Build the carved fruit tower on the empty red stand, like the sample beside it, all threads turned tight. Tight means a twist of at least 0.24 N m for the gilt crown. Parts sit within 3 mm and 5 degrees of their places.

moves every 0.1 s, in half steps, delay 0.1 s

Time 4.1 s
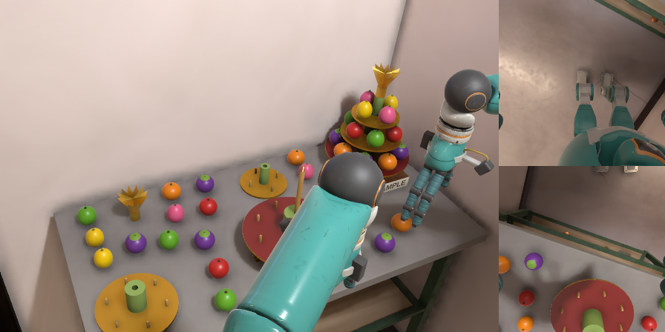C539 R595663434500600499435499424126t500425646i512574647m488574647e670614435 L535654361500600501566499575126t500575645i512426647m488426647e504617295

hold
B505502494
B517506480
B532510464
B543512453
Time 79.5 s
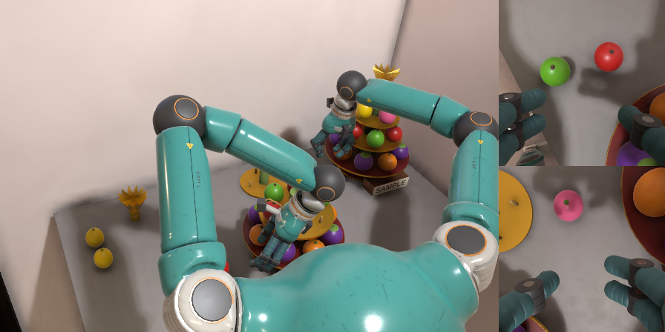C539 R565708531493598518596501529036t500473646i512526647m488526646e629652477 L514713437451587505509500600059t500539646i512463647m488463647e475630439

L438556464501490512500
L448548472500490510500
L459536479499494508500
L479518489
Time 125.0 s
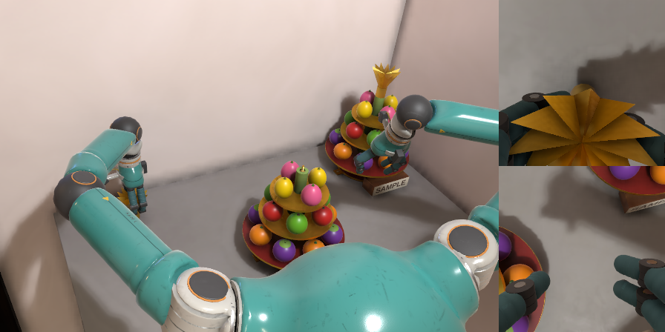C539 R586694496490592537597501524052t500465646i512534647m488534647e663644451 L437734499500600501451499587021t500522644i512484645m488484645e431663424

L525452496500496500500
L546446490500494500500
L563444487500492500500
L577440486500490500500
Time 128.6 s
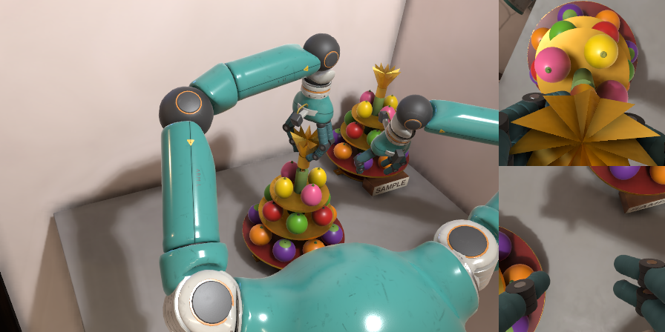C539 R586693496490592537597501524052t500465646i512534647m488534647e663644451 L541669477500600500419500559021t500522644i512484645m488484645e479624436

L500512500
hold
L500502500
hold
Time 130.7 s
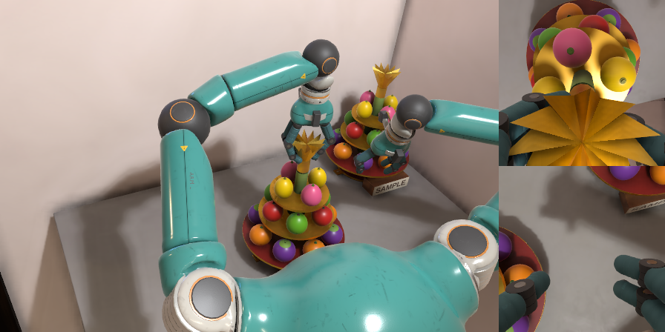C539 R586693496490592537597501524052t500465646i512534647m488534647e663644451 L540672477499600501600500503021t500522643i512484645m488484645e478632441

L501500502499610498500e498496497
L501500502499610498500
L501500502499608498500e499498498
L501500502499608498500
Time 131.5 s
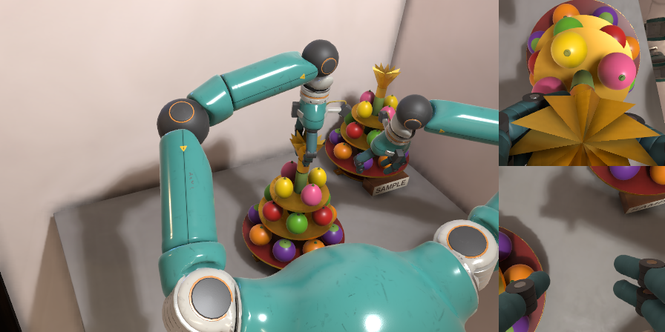C539 R586693496490592537597501524052t500465646i512534647m488534647e663644451 L540672478500600501497501400021t500522643i512484645m488484645e477632441

L502500499497610500500t500493498i500506498m500505498
L500500500497602500500t500501500i500499500m500499500e502512506
L500500500498562501500t500501500i500498500m500498500
L500500500498522501500t500502500i500497500m500497500
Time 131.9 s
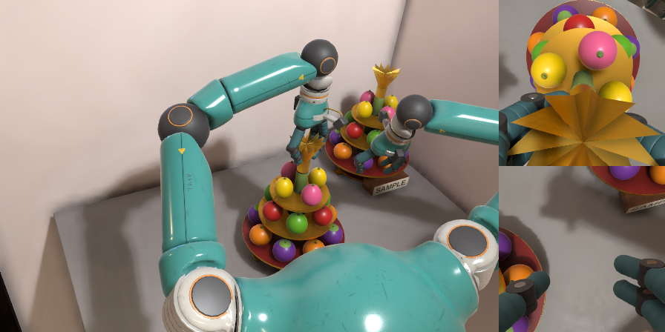C539 R586693496490592537597501524052t500465646i512534647m488534647e663644451 L540672478501600501429501430026t500525644i512482645m488483645e477636442

Lt500503500i500496500m500496500
Lt500506501i500491501m500490501
L500500500500494500500t500507501i500491501m500490501
L500500500500458500500t500503501m500493501
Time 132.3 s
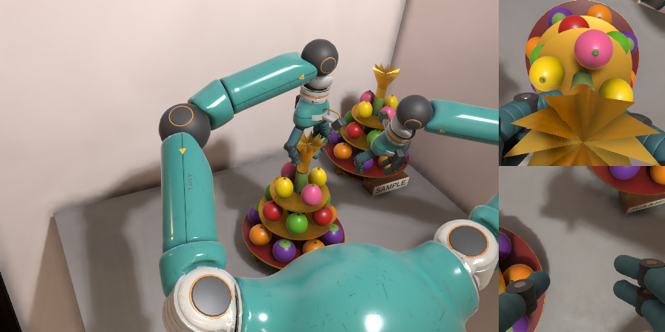C539 R586694496490592537597501524052t500465646i512534647m488534647e663644451 L540672478501600500426501432037t500530645i512476646m488476646e478636442

L500500500500418500500t500499501i500497501
L500498500500398500500
L500500500500394500500
L500500500500394500500e499478488
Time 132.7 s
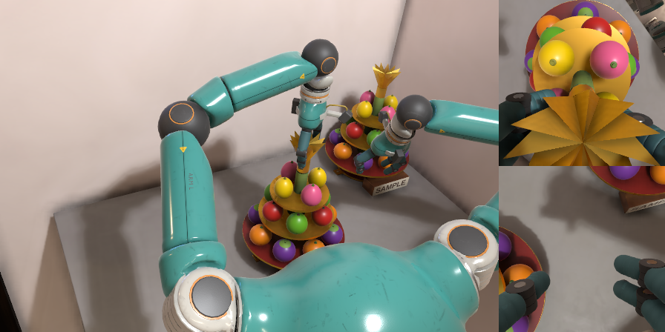C539 R586693496490592537597501524052t500465646i512534647m488534647e663644451 L540672478500600500478500402042t500530646i512471647m488471646e477634442

L500500500500394500500
L500500500500392500500
L500500500500392500500
L500500500500394500500e500478487
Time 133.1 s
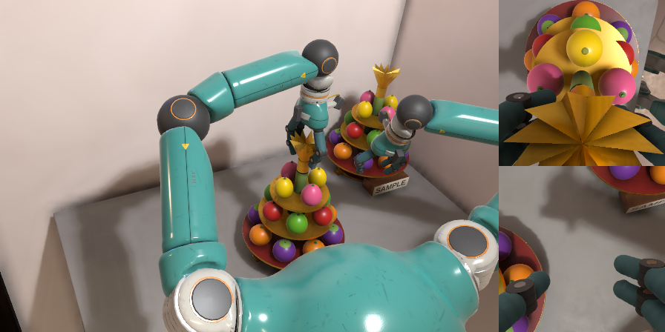C539 R586693496490592537597501524052t500465646i512534647m488534647e663644451 L541672478500600500556500417042t500530646i512471647m488471646e477630440

L499500498500394500500
L500498500500394500500
L500500500500392500500
L500500500500392500500e508476487
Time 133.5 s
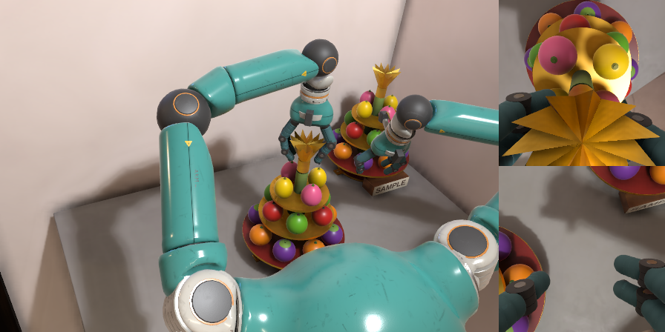C539 R586693496490592537597501524052t500465646i512534647m488534647e663644451 L540671478500600501599500483042t500530646i512471647m488471646e478625437

L500500500500394500500
L500500500500394500500
L500500500500394500500
L500500500500392500500e509474483
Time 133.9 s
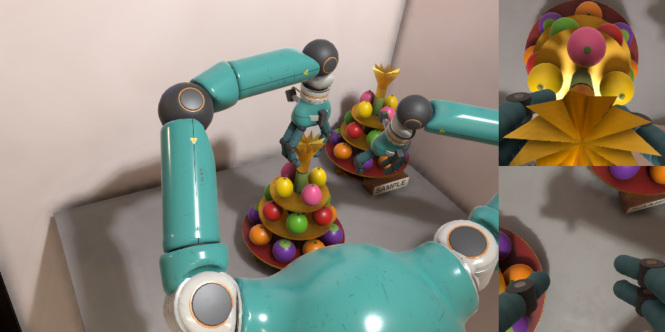C539 R586693496490592537597501524052t500465646i512534647m488534647e663644451 L540672478500600501580499560042t500530646i512471647m488471646e479621434

L500500500500394500500
L500500500500394500500
L500500500500394500500e505490494
L502500499500394500500e502498499
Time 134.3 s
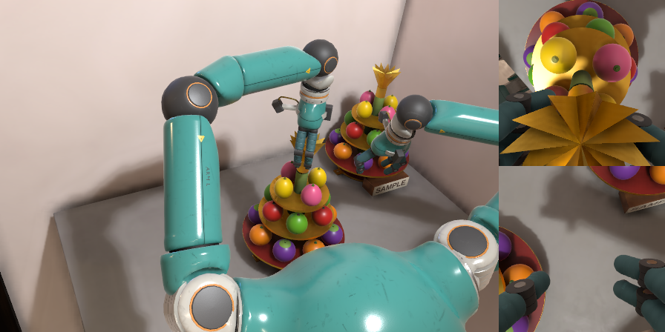C539 R586693496490592537597501524052t500465646i512534647m488534647e663644451 L540671478501600501512499599042t500530646i512471647m488471646e481616431

L500502500500392500500e502500499
L500500500500392500500e502498499
L500498500500394500500
L500500500500394500500e500500500
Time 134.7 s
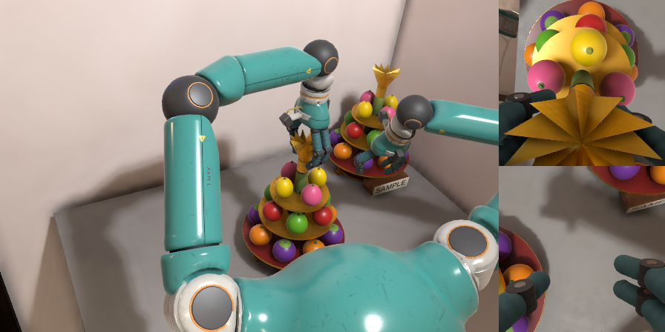C539 R586693496490592537597501524052t500465646i512534647m488534647e663644451 L541671478500600501436500577042t500530646i512471647m488471646e482615430

L500502500497392500500
L498500501497392500500
L500498500500398500500t500496500i500504500m500503500
L500500497501430502500t500489500i500511500m500511500
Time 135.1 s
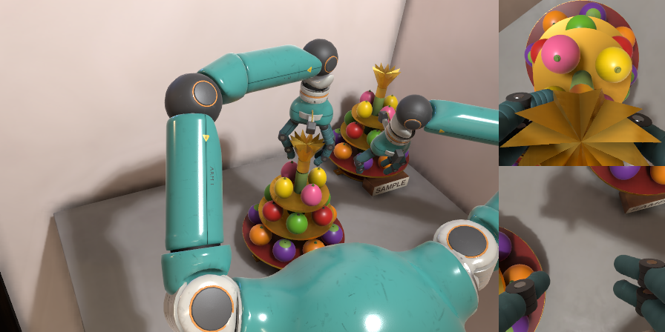C539 R586694496490592537597501524052t500465646i512534647m488534647e663644451 L540672478501600500400501507042t500530646i512471647m488471646e483613429

L499500498500466500500t500493498i500506499m500505499
L500500500500494500500t500483494i500512496m500512497
L501502502500512500500t500474487i500519492m500518493
L501500502500550500500t500472486i500520492m500520492
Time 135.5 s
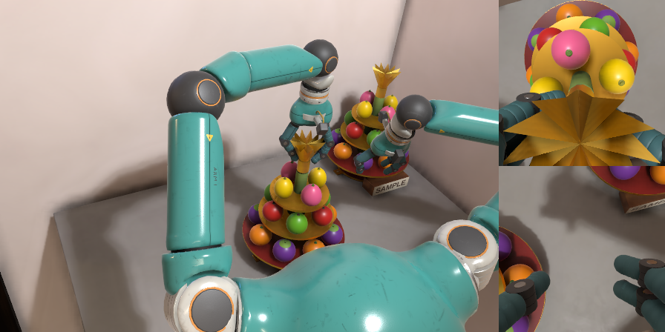C539 R586693496490592537597501524052t500465646i512534647m488534647e663644451 L540672477500600500401500485023t500521644i512481645m488481645e484611428

L501500502500588500500t500471486i500519493m500519493
L503498500500606500500m500518494
L503498500502610499500t500472487i500518494
L502498499502610499500m500517494
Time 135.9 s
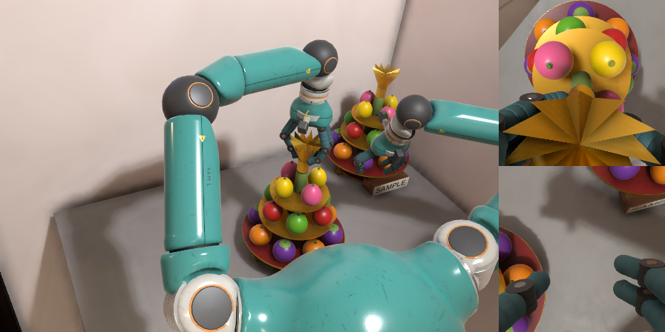C539 R586694496490592537597501524052t500465646i512534647m488534647e663644451 L540672478500600500412500547021t500520643i512483644m488483644e482615431

L502498499500608500500
L502498499500608500500
L502498499502610499500
L502498499502610499500e494518512
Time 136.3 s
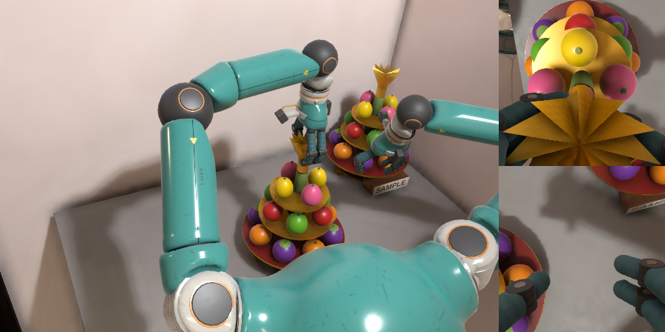C539 R586694496490592537597501524052t500465646i512534647m488534647e663644451 L540672478501600500475500597021t500520644i512483644m488483644e479621434

L502498499500608500500
L502498499500608500500
L500498500502608499500
L499498498502608499500
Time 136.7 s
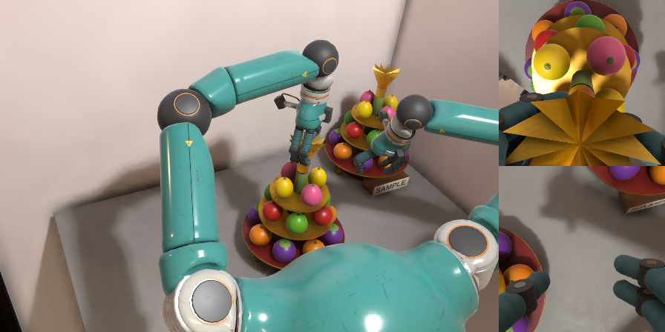C539 R586693496490592537597501524052t500465646i512534647m488534647e663644451 L541672478500600500554500584021t500520644i512483644m488483644e478626437

L499498498500608500500
L500498500500610500500e499516508
L500498500499610498500
L500498500500608500500
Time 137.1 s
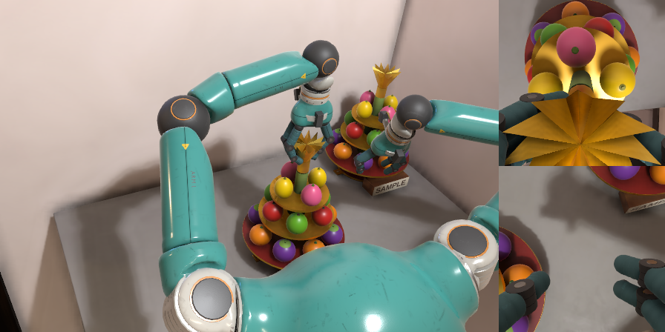C539 R586693496490592537597501524052t500465646i512534647m488534647e663644451 L541672477500600501598500518021t500520644i512483644m488483644e477630440

L498498501500608500500
L498498501499608498500e498504501
L498498501499608498500e502494499
L498498501500608500500
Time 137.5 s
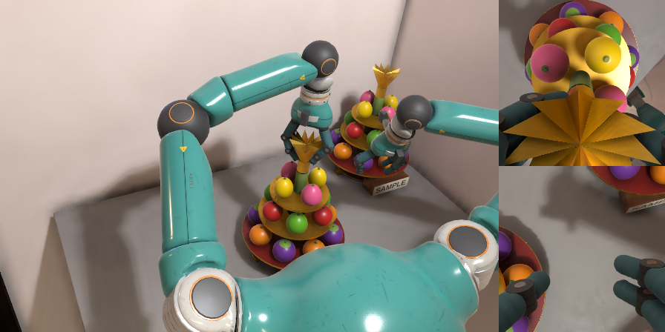C539 R586694496490592537597501524052t500465646i512534647m488534647e663644451 L541672477501600501580500440021t500520644i512483644m488483644e477633441

L498498501500608500500e499498498
L500498503500608500500
L500498503500608500500e504500502
L500498503498608501500e502492496
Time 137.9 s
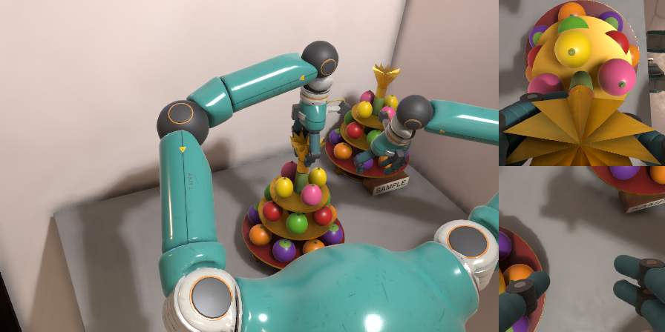C539 R586693496490592537597501524052t500465646i512534647m488534647e663644451 L540672477501600501511501401021t500520644i512483644m488483644e477633441

L500496503500608500500t500477490i500514496m500514496
L500496503500608500500t500491497i500505499m500505499
L501496502500604500500t500501500i500499500m500499500e504510505
L501498502500568500500t500501500i500498500m500498500
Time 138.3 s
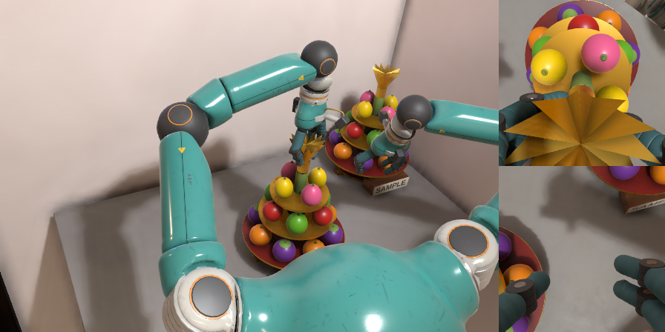C539 R586694496490592537597501524052t500465646i512534647m488534647e663644451 L540672477501600500435501424023t500522644i512482644m488482644e477635442

L501498502500526500500t500502500i500497500m500497500
Lt500502500i500496500m500496500
Lt500504500i500493501m500493501
Lt500505501m500493502
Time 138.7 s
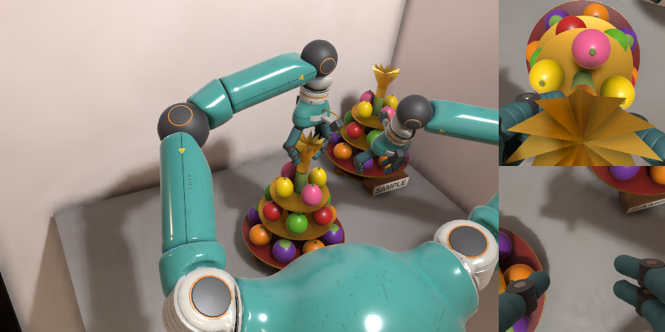C539 R586693496490592537597501524052t500465646i512534647m488534647e663644451 L540672478501600501421501439031t500526644i512478645m488478644e477635442

L500500500498468501500t500505501i500495502
L499500498498422501500i500497501m500497501
L500500500500398500500t500501500
L500500500500392500500t500499500i500498500
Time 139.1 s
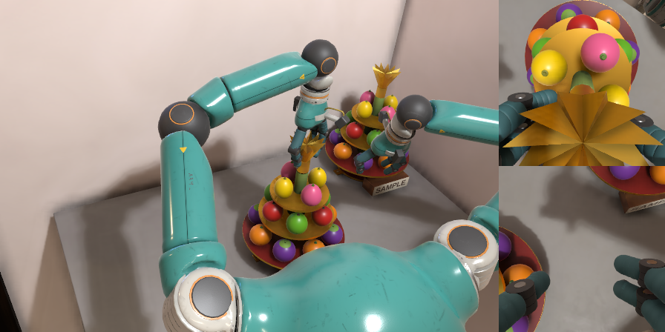C539 R586694496490592537597501524052t500465646i512534647m488534647e663644451 L540672477501600500449500414042t500531645i512473646m488472646e477634442

L500500500500392500500m500499500e499478488
L500500500500392500500
L499500498500392500500
L500500500500392500500
